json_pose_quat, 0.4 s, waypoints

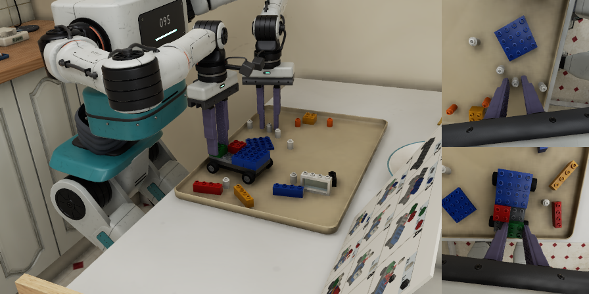R 310 -95 814, 0 0 -100, -20 -98 0, 30. L 358 130 778, 0 0 -100, -98 -19 0, 26. Base. Camera 744 -976 1310, -39 80 -45, 91 40 -7
{"right": {"position": [0.310, -0.095, 0.814], "rotation": [0.000, 0.995, -0.099, 0.000], "gripper": 0.030}, "left": {"position": [0.358, 0.130, 0.778], "rotation": [0.001, 0.773, -0.635, -0.001], "gripper": 0.026}, "base": [0.000, 0.000, 0.000]}

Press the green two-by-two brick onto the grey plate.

{"right": {"rotation": [0.001, 0.995, -0.099, 0.000], "gripper": 0.045}, "left": {"position": [0.358, 0.131, 0.775], "rotation": [0.001, 0.773, -0.634, 0.000], "gripper": 0.000}}
